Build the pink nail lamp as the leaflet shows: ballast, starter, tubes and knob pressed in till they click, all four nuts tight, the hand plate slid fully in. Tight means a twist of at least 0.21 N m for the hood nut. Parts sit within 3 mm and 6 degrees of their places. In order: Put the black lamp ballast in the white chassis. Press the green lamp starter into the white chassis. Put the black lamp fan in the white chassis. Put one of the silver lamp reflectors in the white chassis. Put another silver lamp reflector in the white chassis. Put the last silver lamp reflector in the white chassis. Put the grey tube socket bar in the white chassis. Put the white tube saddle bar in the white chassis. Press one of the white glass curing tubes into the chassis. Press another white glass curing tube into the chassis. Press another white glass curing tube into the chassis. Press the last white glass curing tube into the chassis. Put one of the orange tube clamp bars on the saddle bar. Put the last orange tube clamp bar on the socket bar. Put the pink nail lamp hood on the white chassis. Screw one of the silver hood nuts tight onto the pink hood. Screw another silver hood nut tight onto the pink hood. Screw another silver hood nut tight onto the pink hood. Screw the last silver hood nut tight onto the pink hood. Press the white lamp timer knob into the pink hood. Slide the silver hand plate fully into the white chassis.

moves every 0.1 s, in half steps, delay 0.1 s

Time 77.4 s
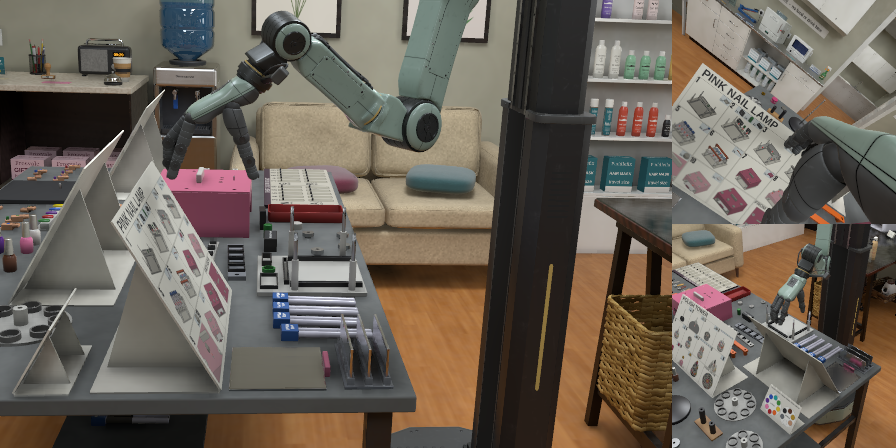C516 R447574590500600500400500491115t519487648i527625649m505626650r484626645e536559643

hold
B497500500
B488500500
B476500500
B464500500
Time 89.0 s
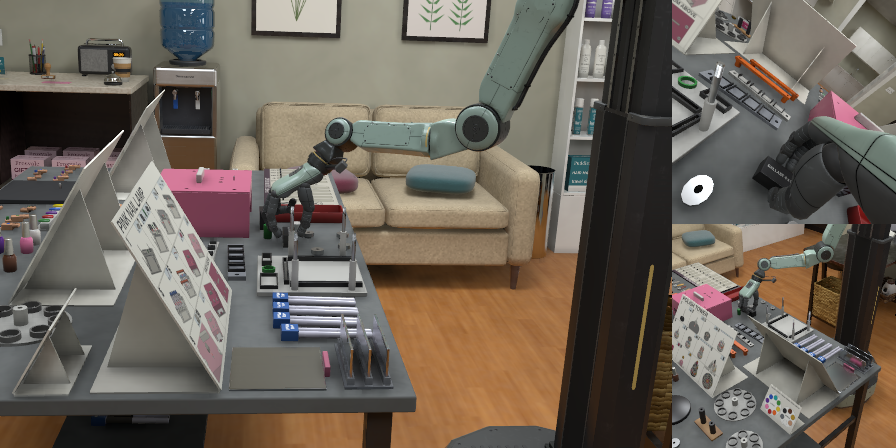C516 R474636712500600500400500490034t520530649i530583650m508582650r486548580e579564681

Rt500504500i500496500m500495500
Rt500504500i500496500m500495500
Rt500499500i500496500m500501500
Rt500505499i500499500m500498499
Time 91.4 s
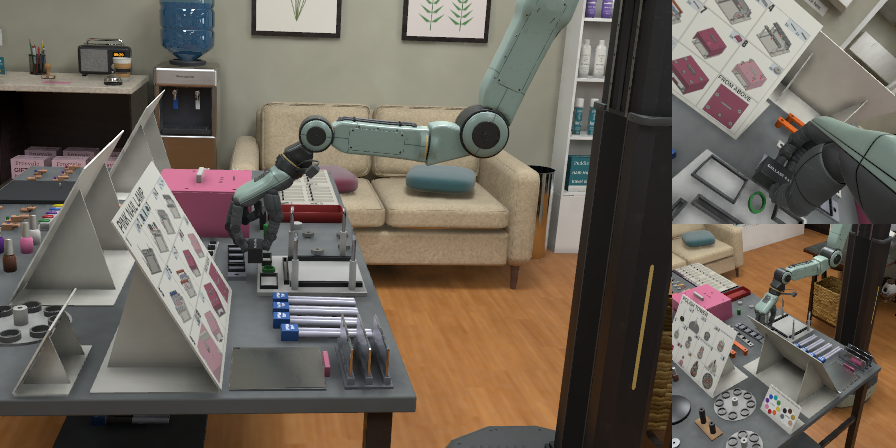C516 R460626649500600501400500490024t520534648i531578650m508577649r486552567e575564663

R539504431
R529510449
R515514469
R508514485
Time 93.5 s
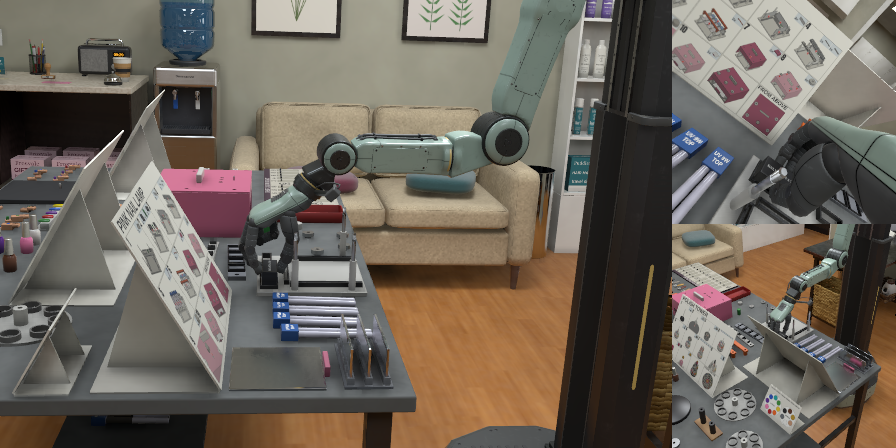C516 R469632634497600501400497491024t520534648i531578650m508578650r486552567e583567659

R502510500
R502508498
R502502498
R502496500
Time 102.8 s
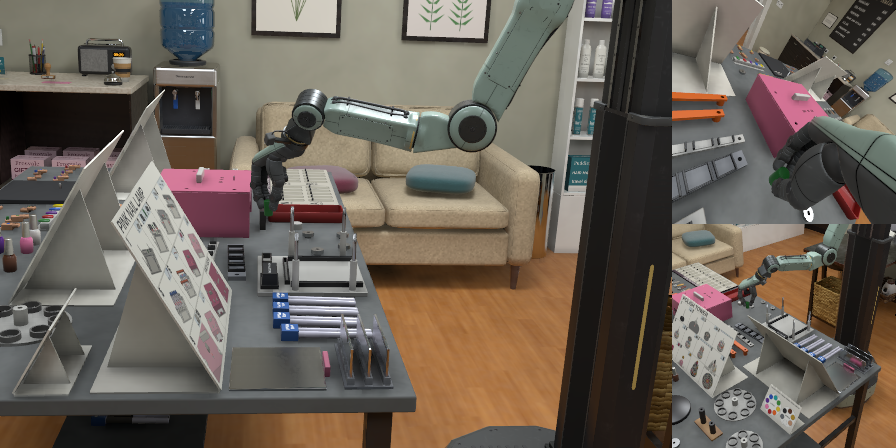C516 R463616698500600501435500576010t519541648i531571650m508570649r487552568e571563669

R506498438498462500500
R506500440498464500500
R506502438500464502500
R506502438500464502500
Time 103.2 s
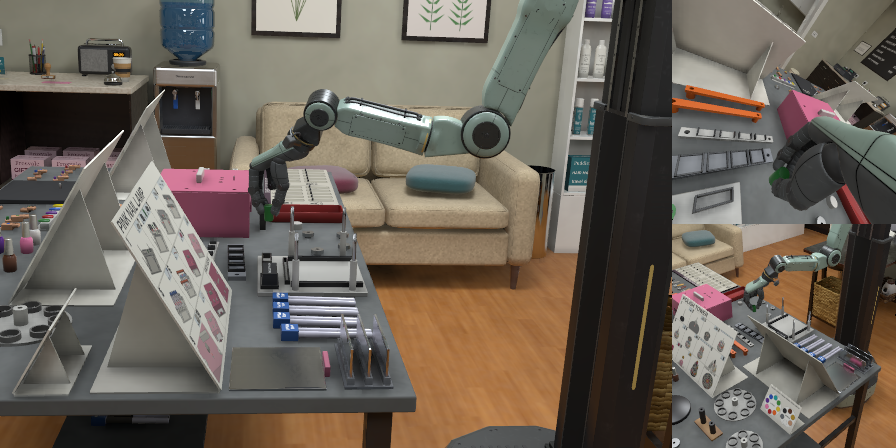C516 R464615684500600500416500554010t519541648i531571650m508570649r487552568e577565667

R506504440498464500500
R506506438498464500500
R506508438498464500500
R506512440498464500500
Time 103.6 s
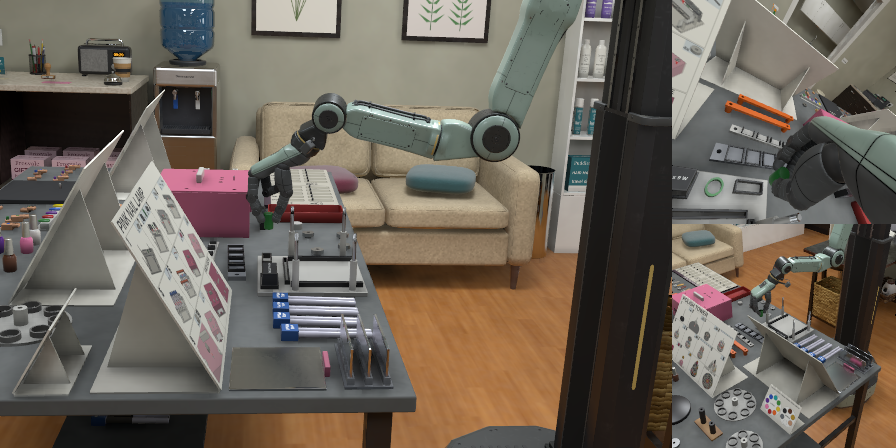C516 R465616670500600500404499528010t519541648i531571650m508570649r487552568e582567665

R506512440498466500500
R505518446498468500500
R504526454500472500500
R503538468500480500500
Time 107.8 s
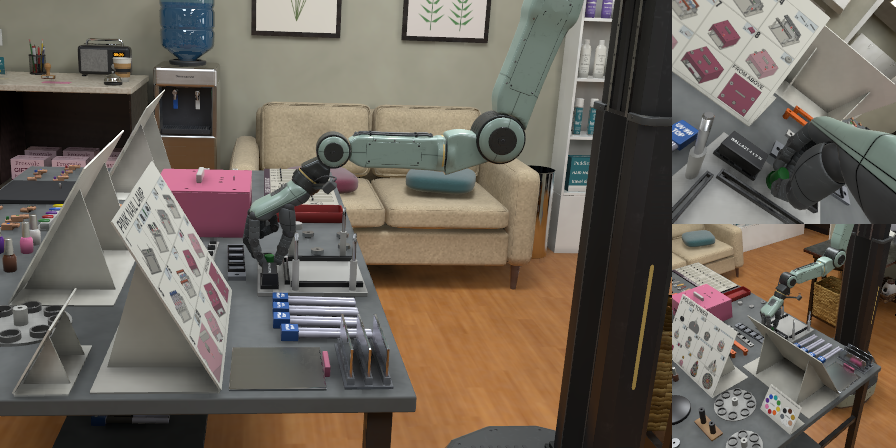C516 R467633652498600499400498491012t519540649i531572651m508571650r486552567e583567664

Ri500501500m500501500
Rt500500499m500501500
Rt500496499i500505499m500505499r500500501
Rt500493499i500507499m500509499r500498506
Rt500498500i500501500m500503500r501497507
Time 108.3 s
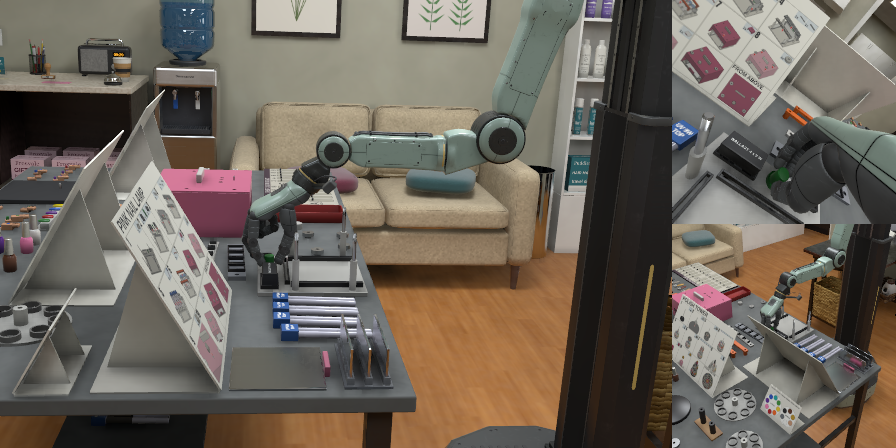C516 R467633652498600499400498491019t519537648i531576650m508575649r486552567e583567664

Rt500498500i500501500m500502500r501497508
R500496500t500498500i500502500m500502500r500499506
R500482500r500500505
R500462502
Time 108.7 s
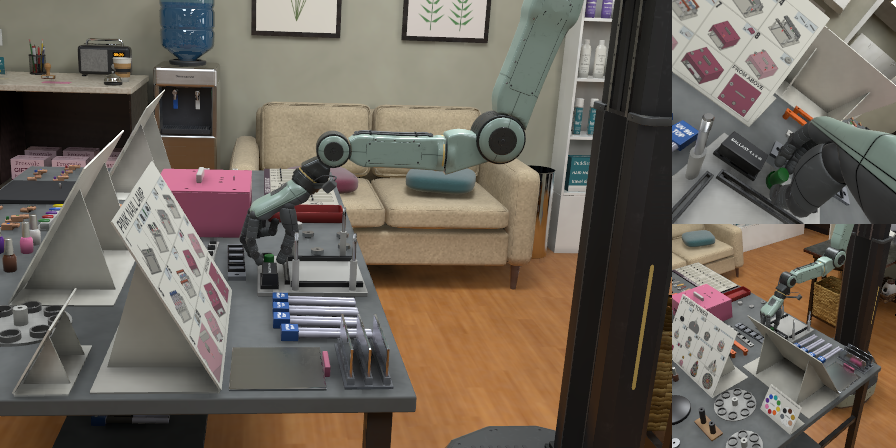C516 R467632652498600499400498491027t519533648i531579650m508579649r486548577e583567664

R500436504r500500502
R499418512t501502500i500497500m500498500
R497418530500500502500t501504500m500499500
R495430552500498502500t500499501i500499500m500500501
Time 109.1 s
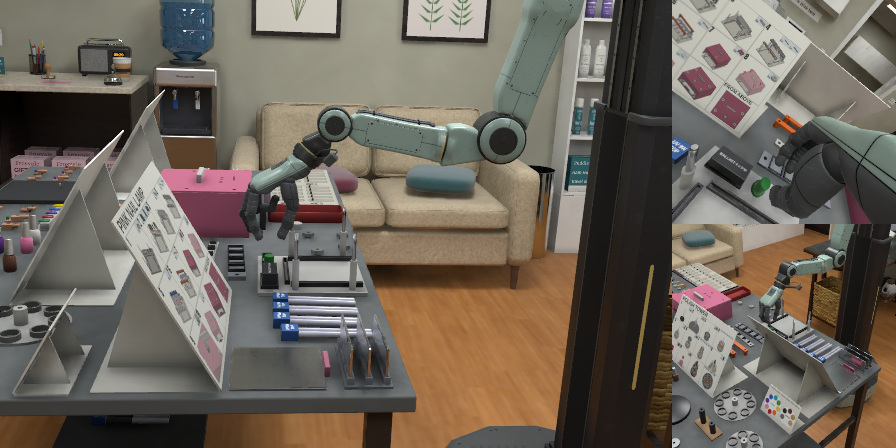C516 R467617654497600499400497491027t519533648i531579650m508579649r486548580e584567664

R491452575500498502500t500499500i500499500m500501500
R487472591500498504500t501508498i499495499m500495499r500500498
R486484599500498504500t500501500i499500500m500499500r501500500
R486490601500498504500t500502500i500499500m500499500r501500500
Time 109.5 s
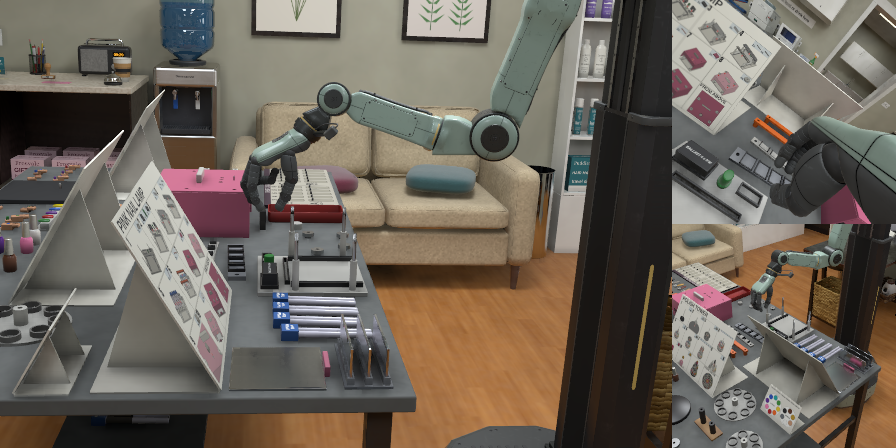C516 R465608671494600498401494490020t520537648i531575650m508577649r486549579e582567668

R488492601500498504500t500497501i500503500r500500501
R488494601502498504500
R488498601502498504500i500501500
R486500601499498506500
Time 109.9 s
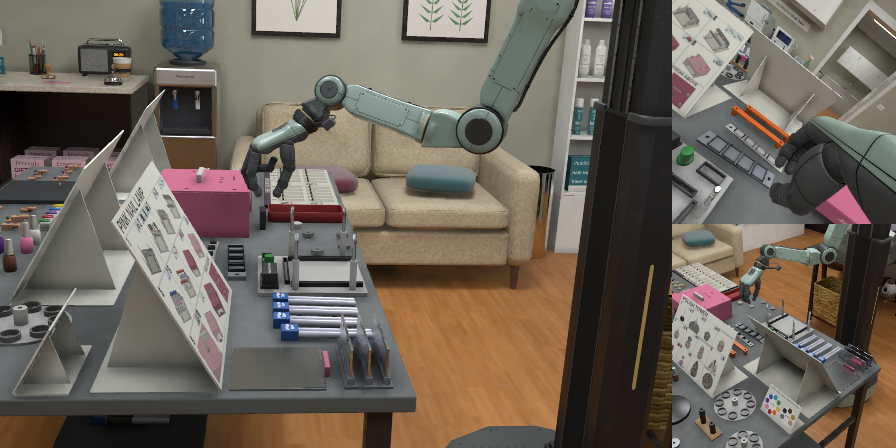C516 R462606694491600498401491488023t520535648i530578650m508578650r487549579e577565675

R486502601499498506500
R488504601502498504500
R488506601502500504500
R486510601501500506500
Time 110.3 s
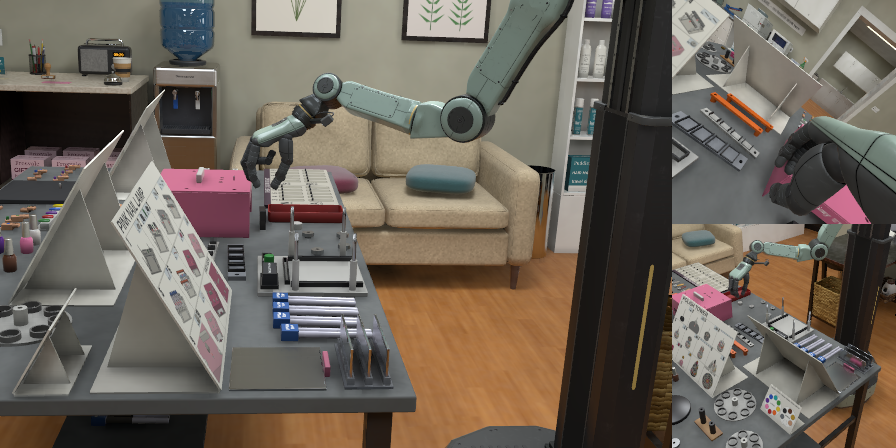C516 R459607717487599497402487486024t520535649i531577650m508578650r487549579e571561685

R486514599501498506500
R489522591502498504500
R493536574502500504500
R495548554500500504500
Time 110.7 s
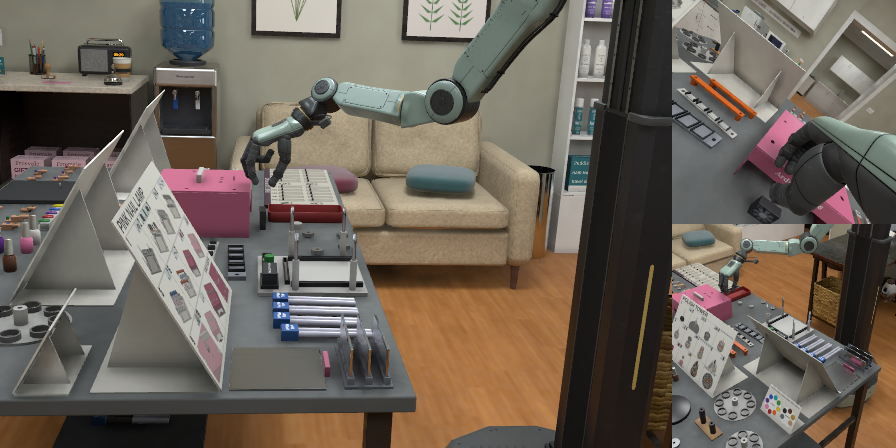C516 R456612739484599497403484484024t520535649i531577650m508578650r487549579e564553698

R495550532
R496550516502500500500
R504558502m499501501
R504562498m499501502
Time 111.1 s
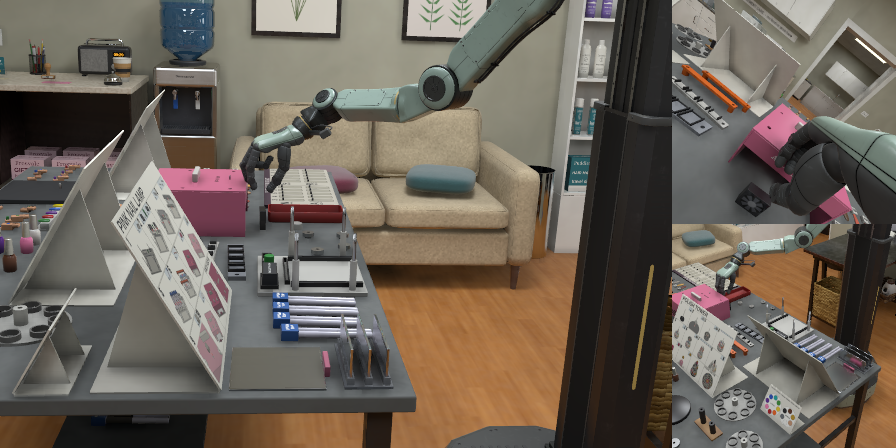C516 R454616745478598498404478483024t520535649i531577650m509578648r487549579e559547705

Rm499500503
R502560498m498499503
Rm498499503
hold
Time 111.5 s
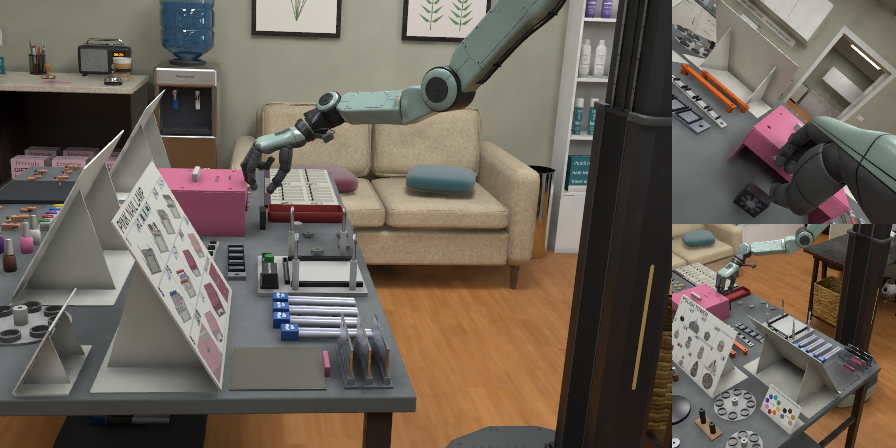C516 R454617745475597498405475483024t520535649i531577650m509578649r487549579e560548705

R500558496m498499503
Rm500501500
hold
hold
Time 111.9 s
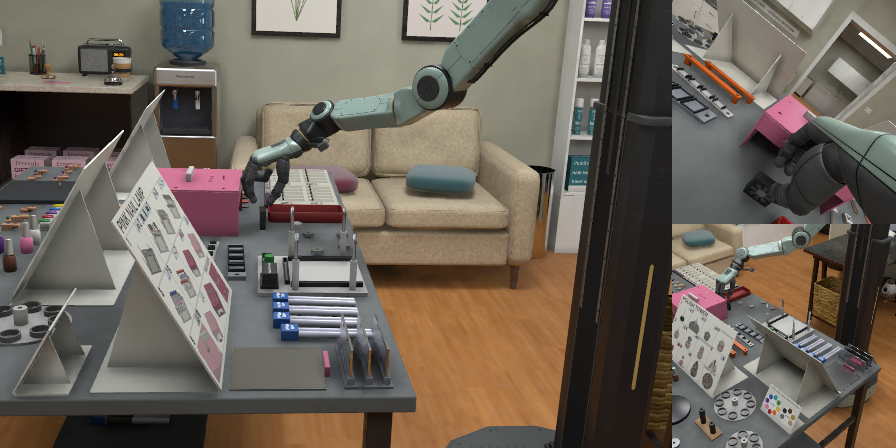C516 R454625746482598497403481484023t520535649i531577650m507577651r487549580e558547706

Rm500500499
hold
hold
R500502498
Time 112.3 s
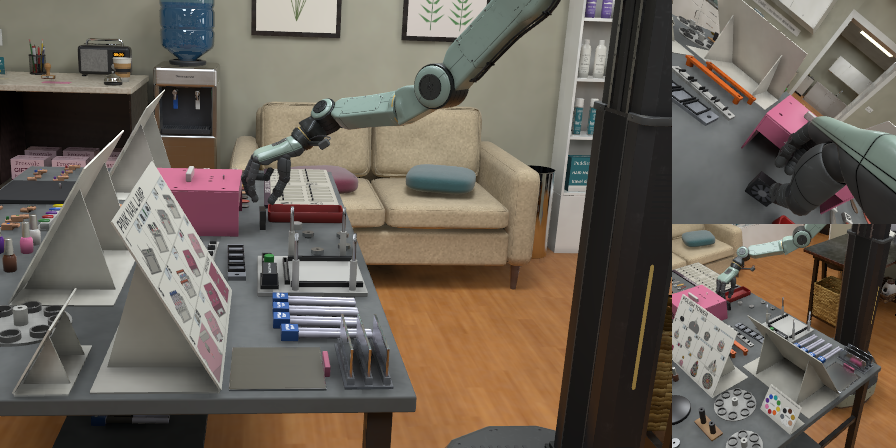C516 R455624745483598497403482484023t520535649i531577650m508577650r487549580e558546706

R505508492500500504500
R505518490499500508500
R505532492499500510500
R503540494497500508500
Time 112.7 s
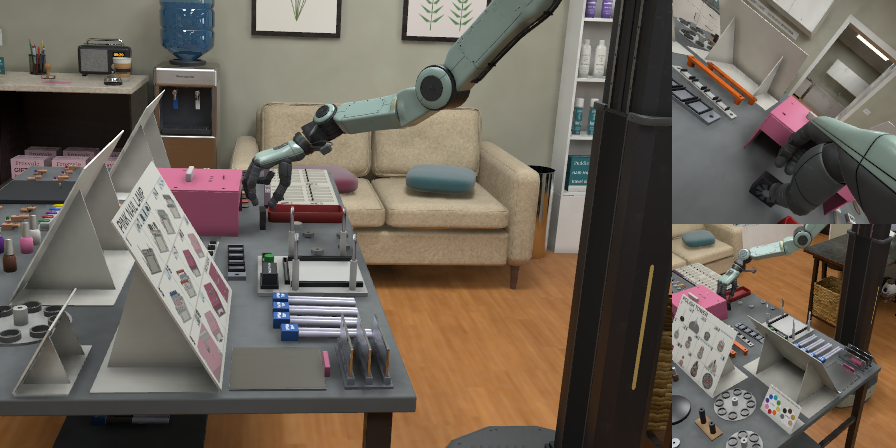C516 R455627744479598497404478484023t520535649i531577650m508578650r487549580e559547706

R502534496
R502518498
R502508498
hold
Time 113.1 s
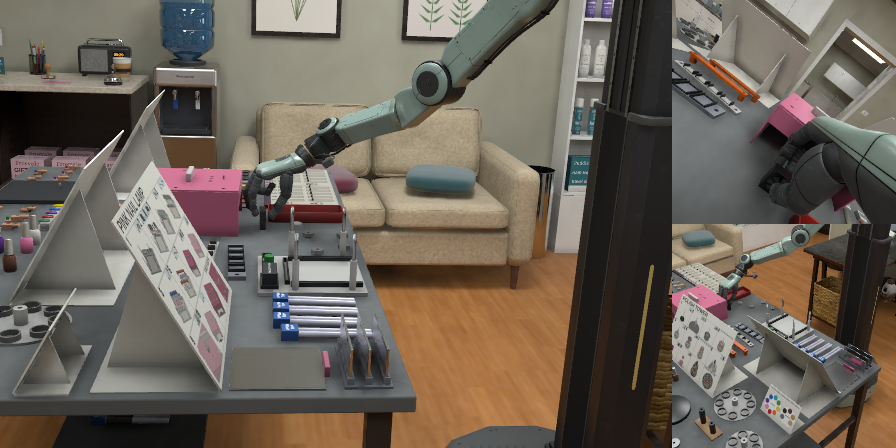C516 R456633743476597496404476484023t520535649i531577650m508578650r487549580e557545707

hold
Rt500501500i500499500m501498500
Rt500505500i500496500m501495500
Ri500496500m500495500
Rt500504500i500495500m500495500
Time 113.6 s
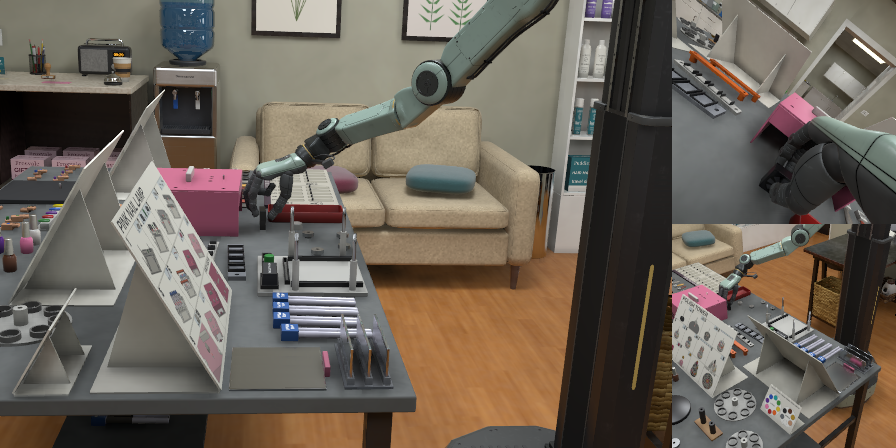C516 R456633743476597496404476484020t520536649i531576650m508575650r487549580e557545708

Rt499504500i500495500m500495500
Rt499504500i500495500m500494500
Rt500502499i500499499m500498499
Rt501509497i499497498m499496497r500500498
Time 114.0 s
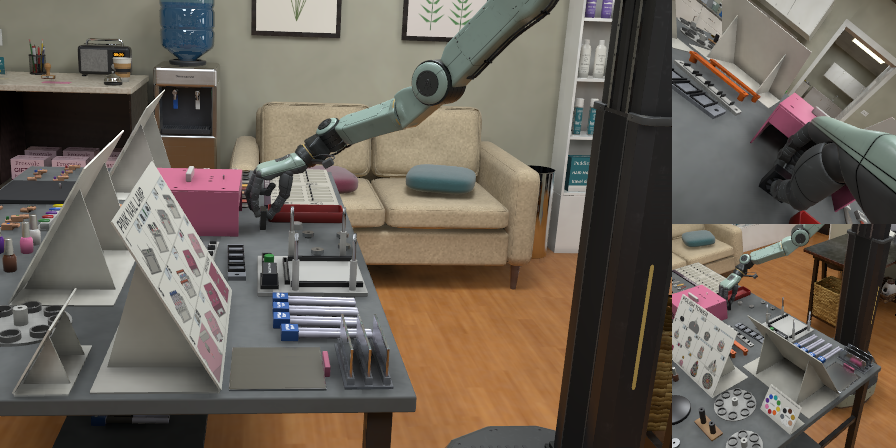C516 R456633743476597496404476484012t520539649i531571650m508570651r487549580e557545708

Rt502516494i499494497m499494496r500500496
Rt502518494i499493498m499493497
Rr500500496
R500496500t501516495i499492498m500493497r500500497
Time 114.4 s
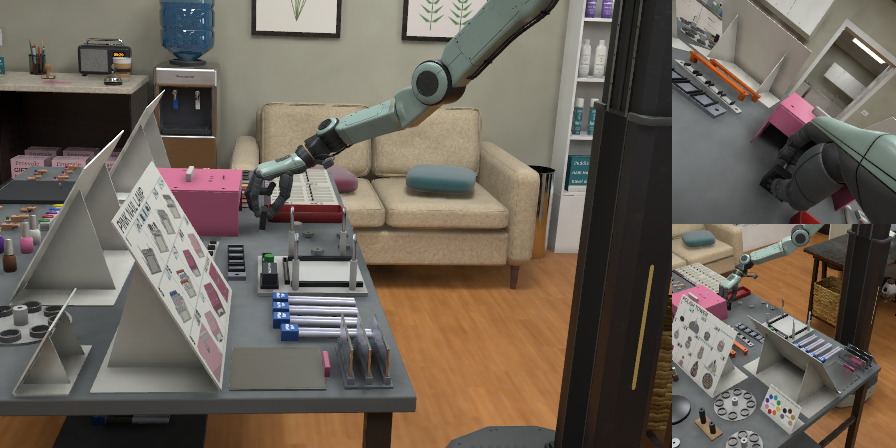C516 R456633743476597496404476484010t520541648i531571649m508570649r487549576e557545708

R500484500r500500497
R500470498r500501497
R501458492
R501448486r500501497
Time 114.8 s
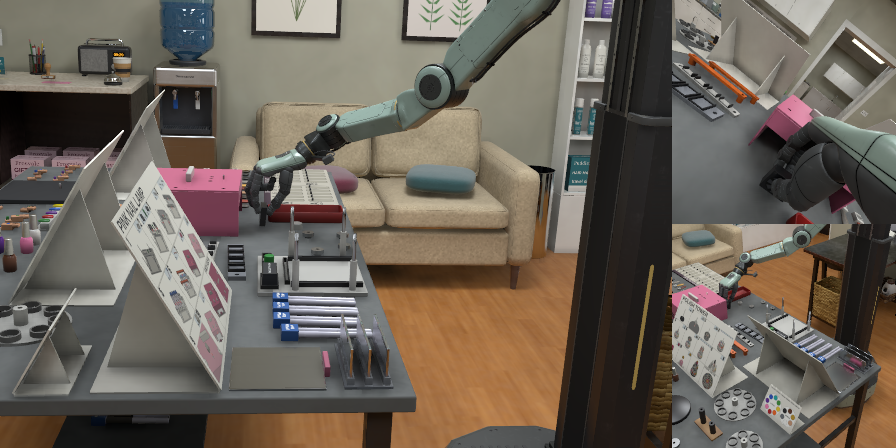C516 R456630743476597496404476484010t520541648i531570650m508570649r487549572e559547706

R502444482502500502500
R503448466r500501497
R507456444502502500500
R509462431502502500500
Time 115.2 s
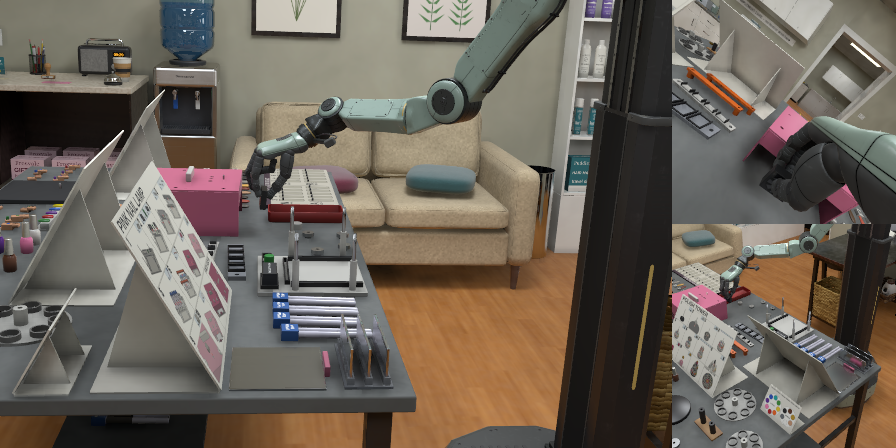C516 R456618738475597497404475484010t520541648i531570650m508570649r487550569e566554698

R510468413502502502500
R512476401504502504500
R514482395
R514484393502502502500
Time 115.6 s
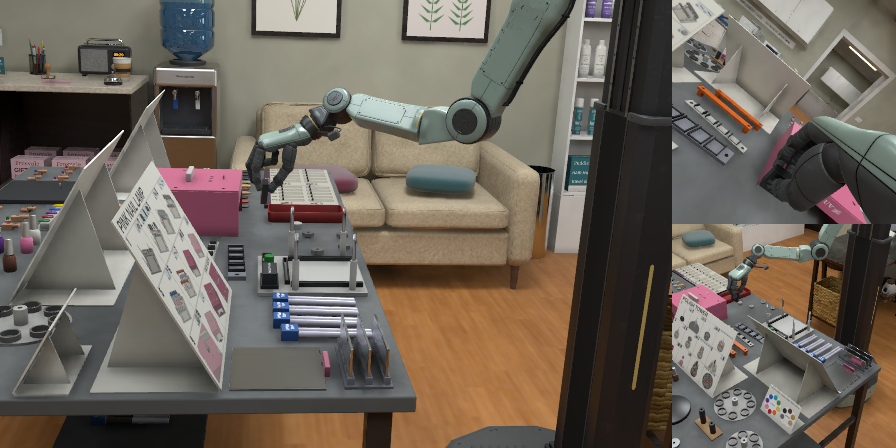C516 R459610719474597500404474486010t520541648i531570650m508570649r487551568e576563685

R512490393504502502500
R512494393504502502500
R514498393502502502500
R514502395502500502500
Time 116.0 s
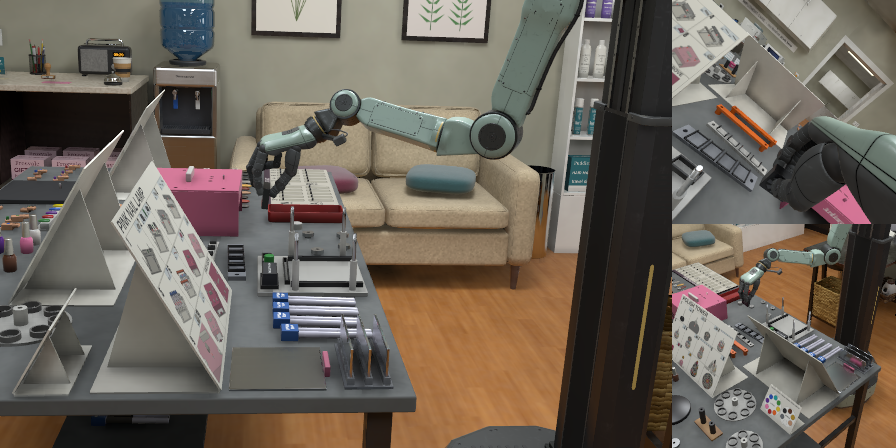C516 R462608696472596504405473487010t520541648i531570650m508570649r487551568e586568673

R512508397504500504500
R511518405
R511542425502502502500
R507558448
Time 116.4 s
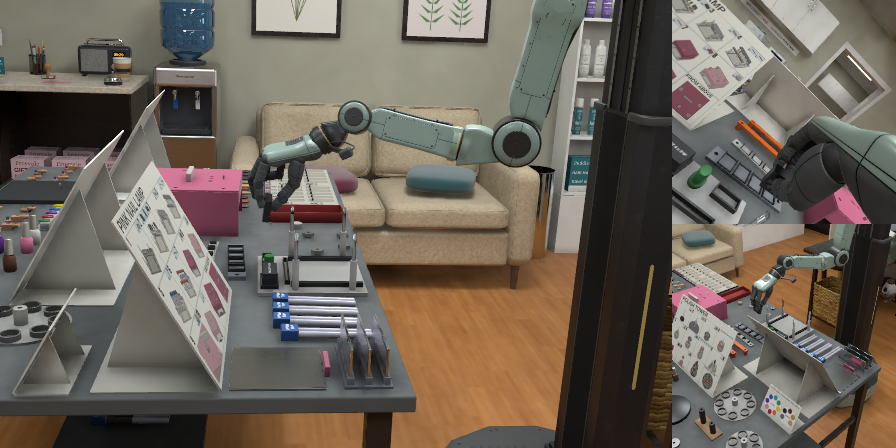C516 R464610673470595506405471487010t520541648i531570650m508570649r487551568e595570667

R505562470
R501552488
R502538496
R500520498
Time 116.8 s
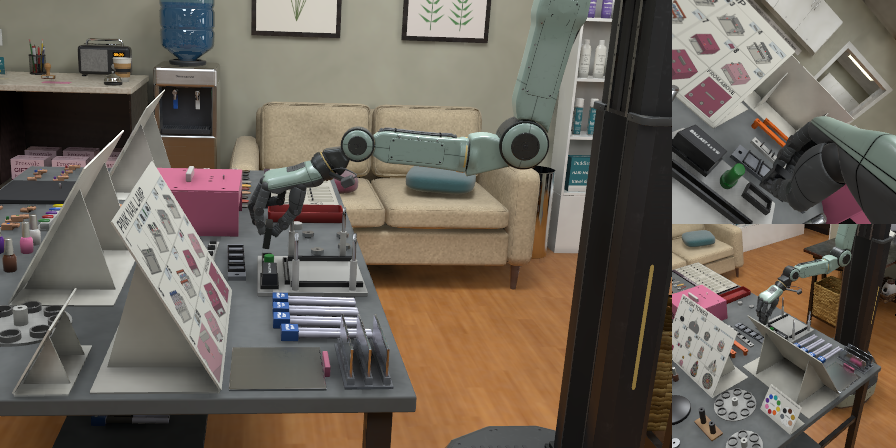C516 R465623665470595507405471488010t520541648i531570650m508570649r487551568e597570666

R500508500
hold
hold
Rt503517495i498493497r500501500
hold
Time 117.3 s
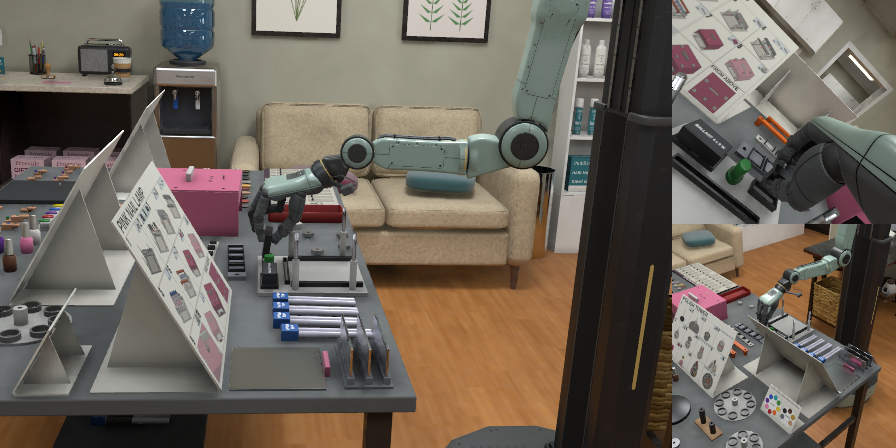C516 R465625665470595507405471488010t520541648i531570650m508570649r487551568e596570666

hold
hold
hold
hold
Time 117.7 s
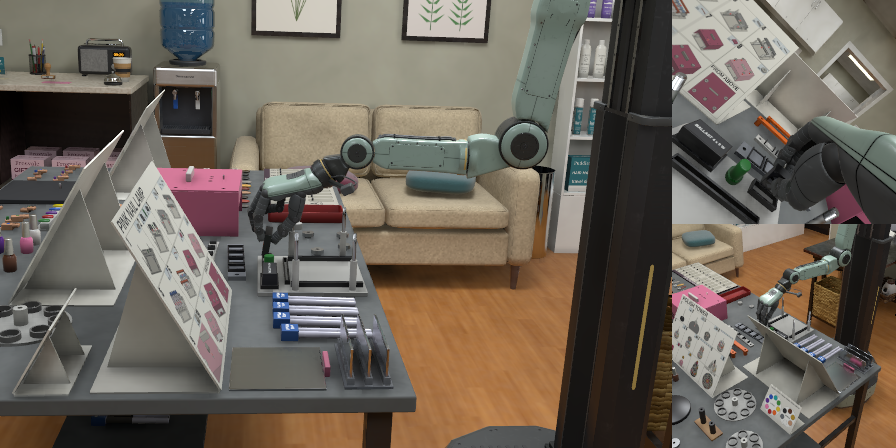C516 R465625665470595507405471488010t520541648i530571649m508570649r487552568e596570666

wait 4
R502502500500498502500
R504502500501498506500
R504504500501496512500
R506504499501492514500
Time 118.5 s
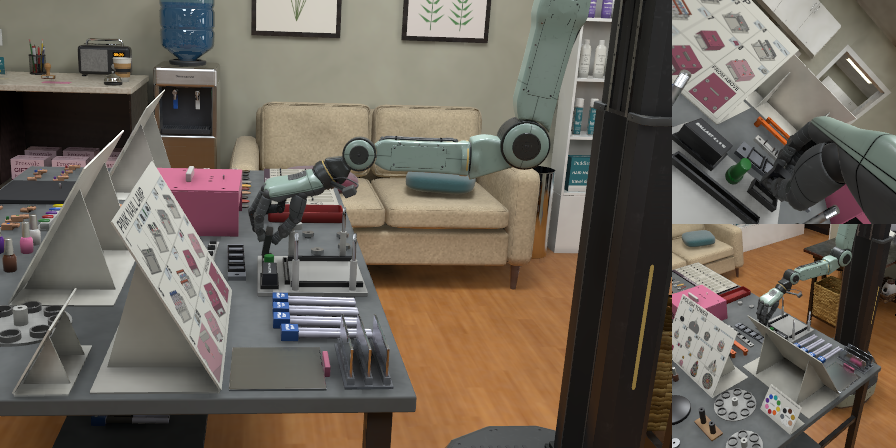C516 R466625665466594507406468486010t520541648i530571649m508570649r487552568e597570666

R506506499501492514500
R504504500501494512500t501516494
R504502500501498508500
R502502500500498504500
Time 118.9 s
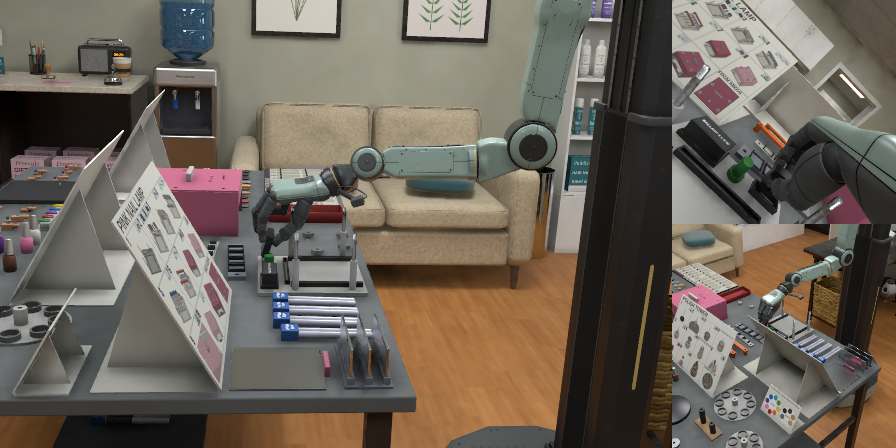C516 R466626665457590506411459481010t520541648i530571649m508570649r487552568e601570666

R500506500500498504500
R502508500502500504500
R506506501
R506502499
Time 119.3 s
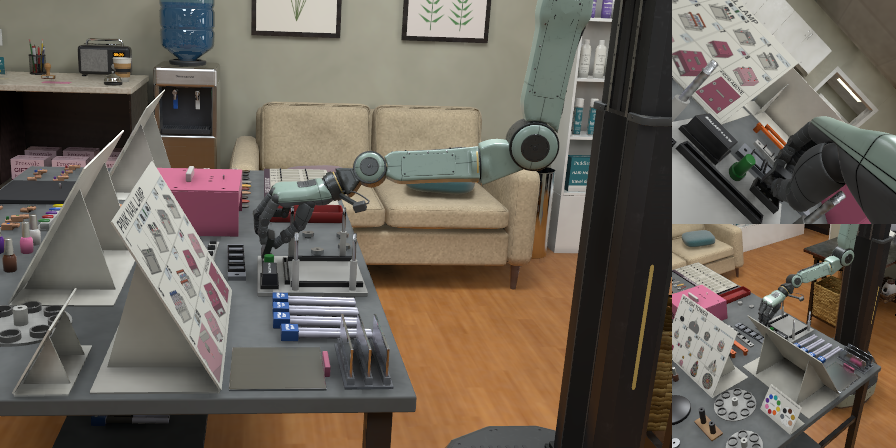C516 R467627665455589506412457481010t520541648i530571649m508570649r487552568e602570666

R500502496501500494500
R495504493503500488500
R491502493501502486500
R490500495498502484500
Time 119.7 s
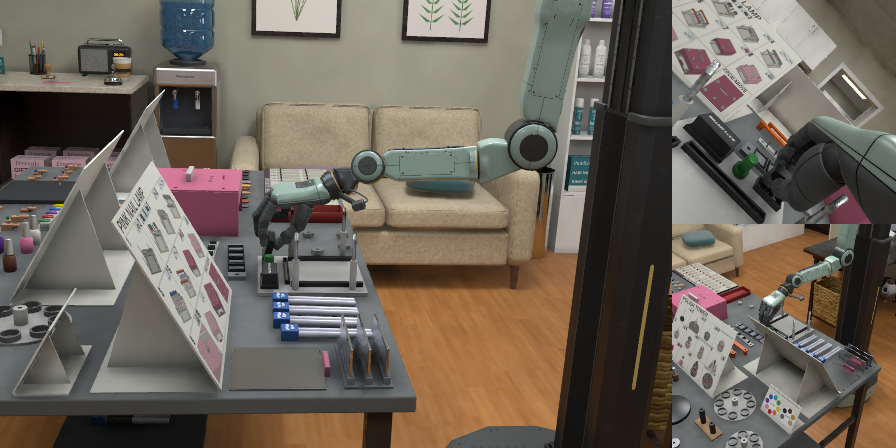C516 R467628664460591507410462480010t520541648i530571649m508570649r487552568e601570665

R490504501492502483500
R491508507485502485500
R495512508485500491500
R497514506490500495500
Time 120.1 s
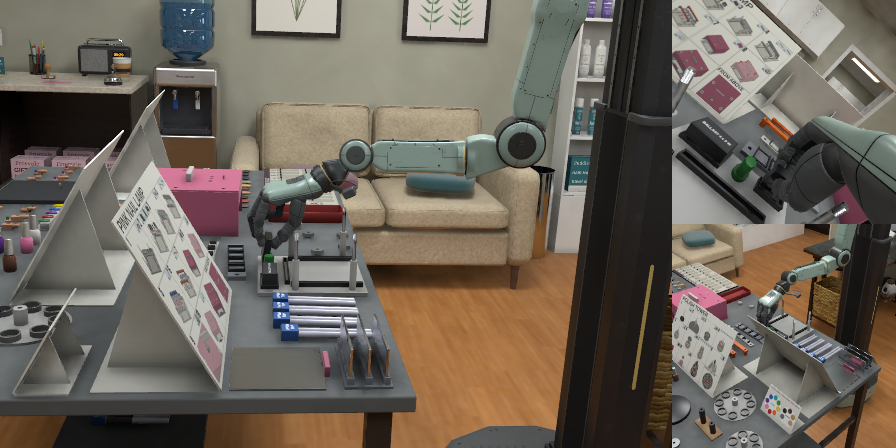C516 R465628665470595499406470485010t519541648i530570649m508570649r487552568e594570666

R500516502
R500518502
R500518502
hold
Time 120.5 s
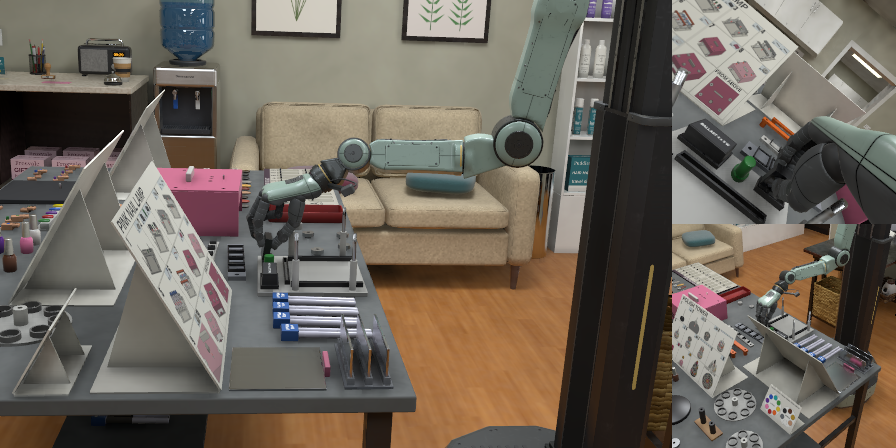C516 R465628665471596498406471485009t519542647i530570649m508570649r487552568e594569667

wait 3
R498508500
R498500500
R498494500
R500490500504502500500
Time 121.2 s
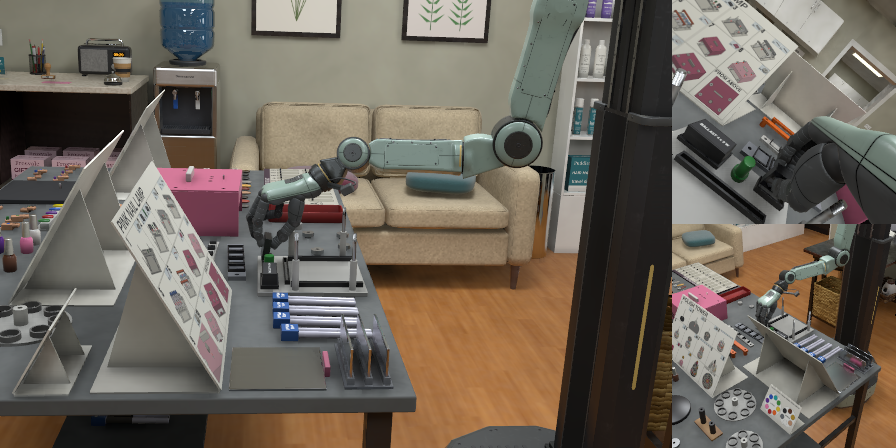C516 R465628665472596498405472485010t520542647i530571649m508570650r487552568e594570667

R502488498510504501500
R505492494514506501500
R503496494516506504500
R500496496514506503500
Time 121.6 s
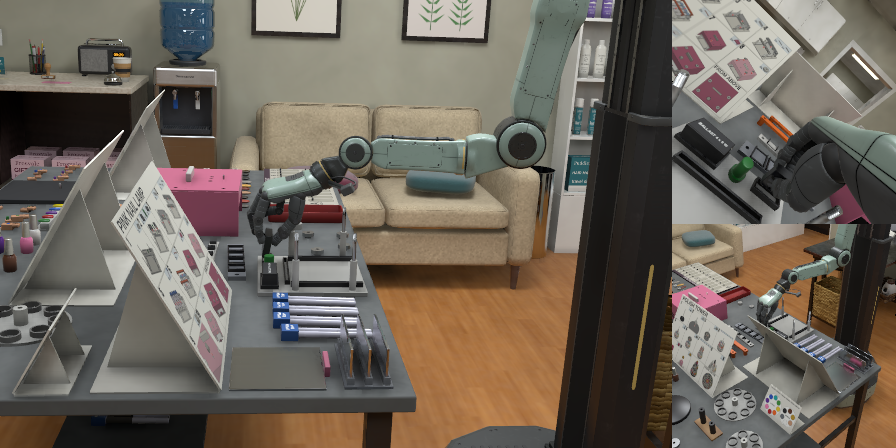C516 R466626665471595506405472486010t520542647i530571649m508570650r487552568e595570666

R500498498510504501500
R500498498506502501500
hold
hold
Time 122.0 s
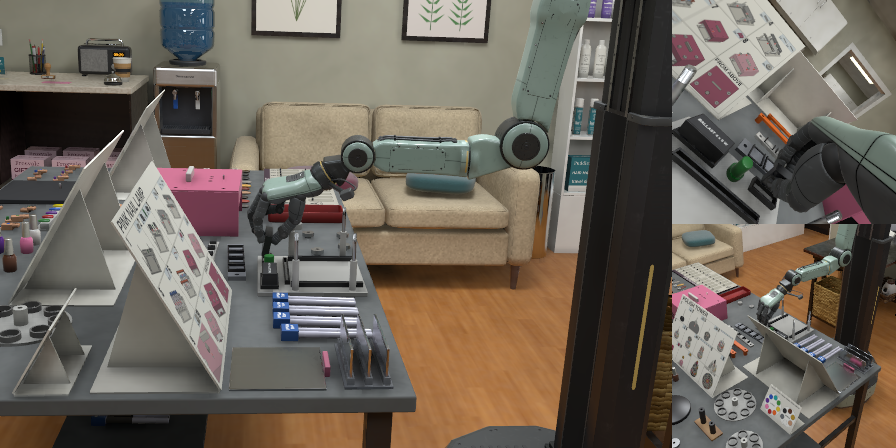C516 R465626665470594514405472487010t520542647i530571649m508570650r487552568e596570665

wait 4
Rt502515496m499491497
hold
hold
hold
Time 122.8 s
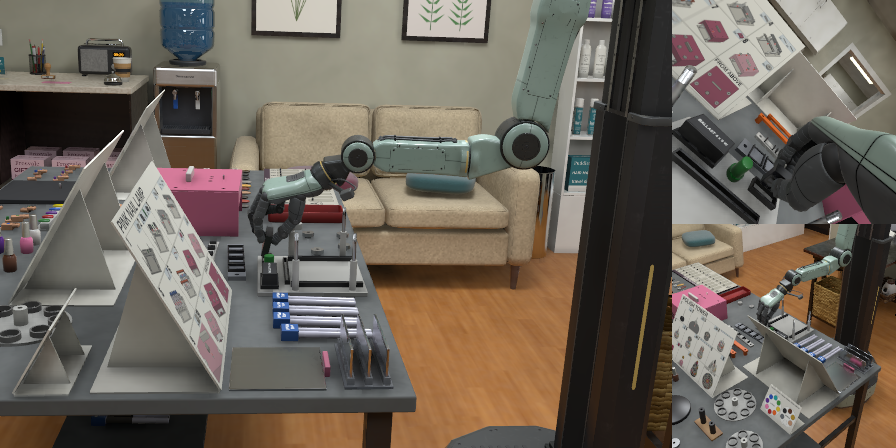C516 R465626665470594513405472487010t520541648i530571649m508570650r487552568e596570665

hold
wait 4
R504504498505494511500
R510506497508490521500
R512508499506494517500
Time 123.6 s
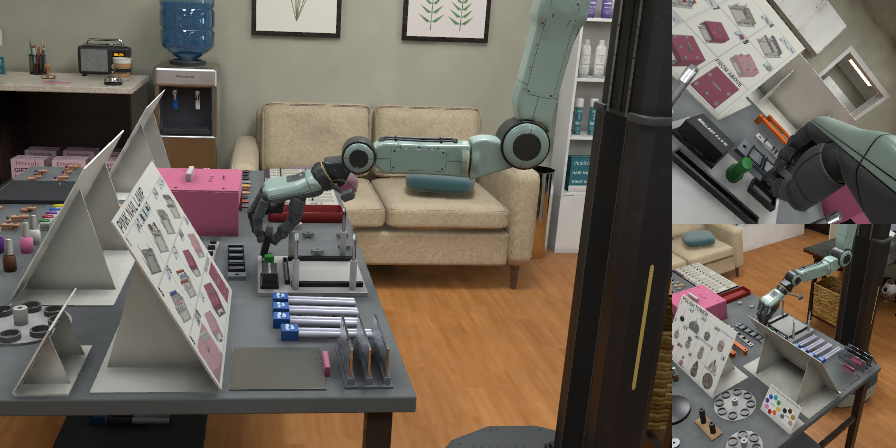C516 R465626665467593514406469485010t520541648i530571649m508569650r487552568e598570665

R506508501503498510500
R504508500
R504504500
R500502496503500494500
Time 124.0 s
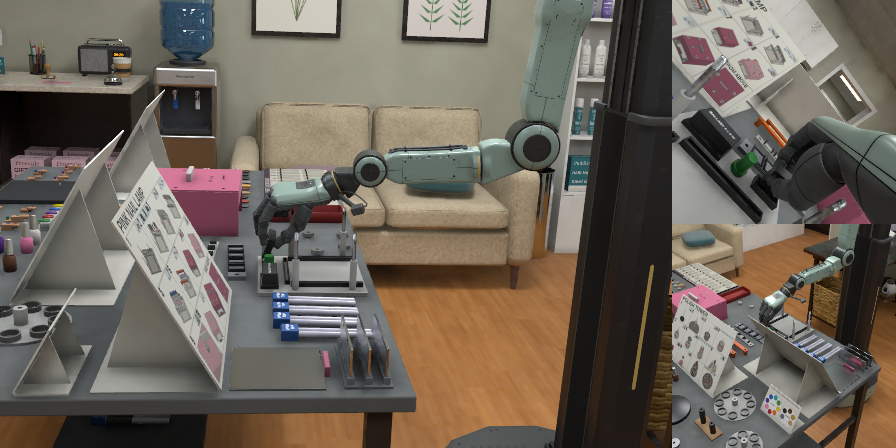C516 R467628664458589516410461481010t520541648i530571649m508569650r487552568e602570665

R495502493503502488500
R491500493502502484500
R490502495498502482500
R490504501490502483500
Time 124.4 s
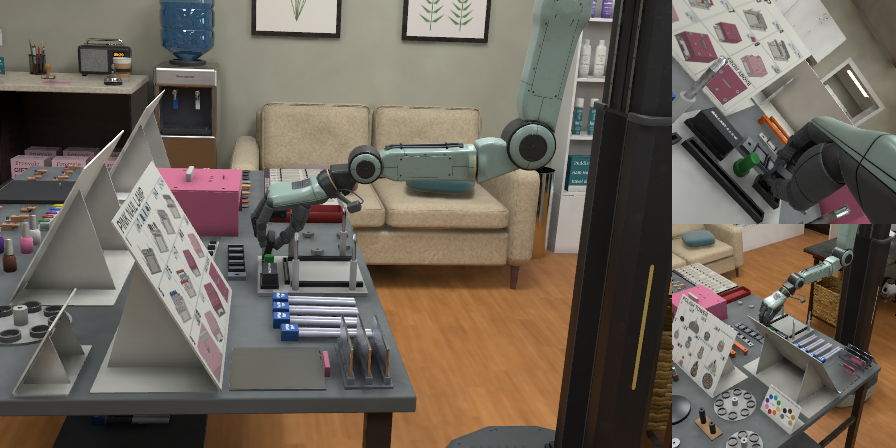C516 R467628663465592518407468481010t520541648i530571649m508569650r487552568e599570665

R491508507483500486500
R495512508487500491500
R497514506492500495500
R500516504496500498500
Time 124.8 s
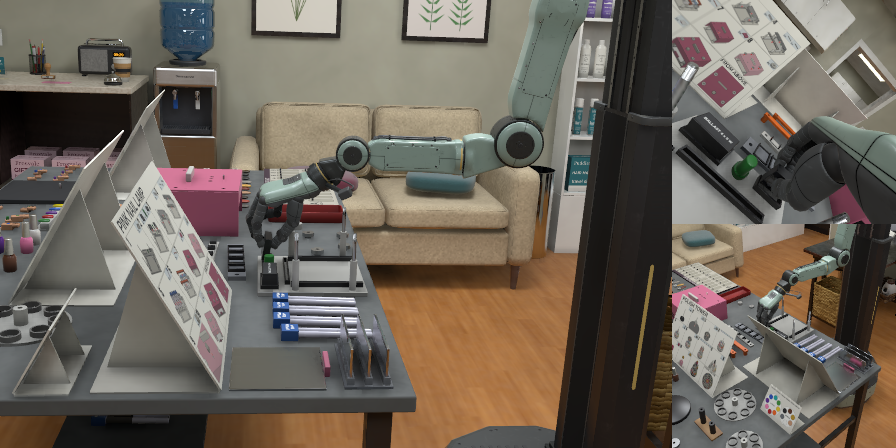C516 R465628664474596510404476484009t519541648i530570649m508570650r487552568e593569665

R500518500498500498500
R500518500
hold
hold
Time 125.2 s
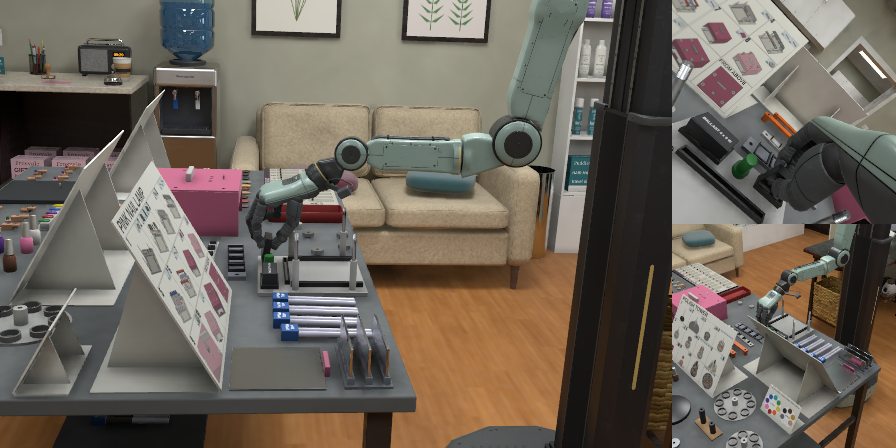C516 R465629665475597508404476484009t519541648i530570649m508569650r487552568e593569666

hold
Ri499494499m500492496
hold
hold
R500504500
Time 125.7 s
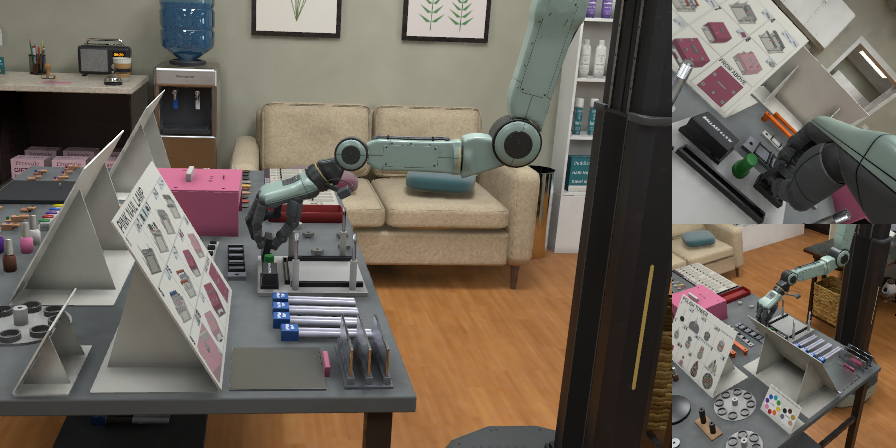C516 R465629665475597508404476484009t519541648i530570650m508569649r487552568e593569666

R500494500
R498490498502500500500
R500488498506500503500
R504490496514500505500
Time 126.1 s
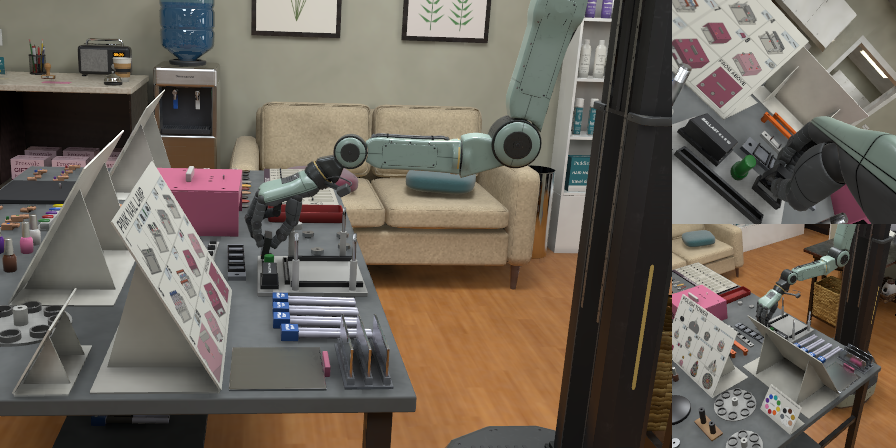C516 R465627665475597509404477484010t520541648i530571650m509569649r487552568e593569666

R503494494521500508500
R503498494521500508500
R502498496517500508500
R500498498512500505500
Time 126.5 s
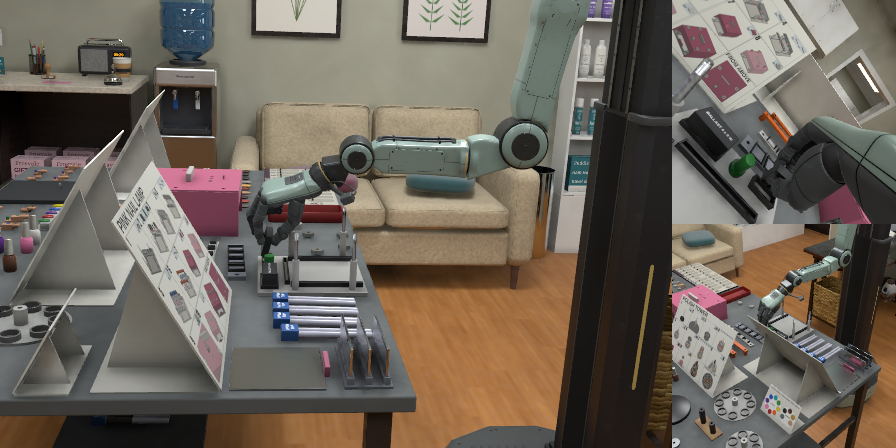C516 R465626664470593522405474481010t520541648i530571650m509569649r487552568e596570665

R500500498506500503500
R502500498504500502500
hold
R500500500
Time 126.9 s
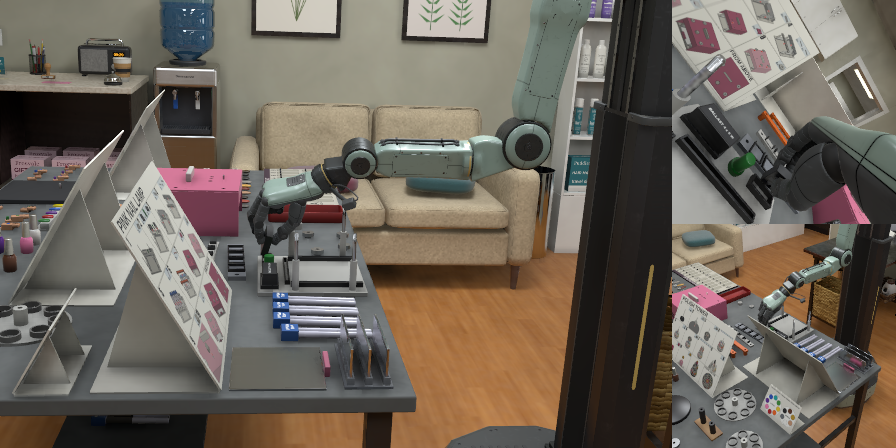C516 R465626664468591527406473479010t520541648i530571650m509569649r487552568e597570664

hold
hold
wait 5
R504510502495498506500
R508518505493498513500
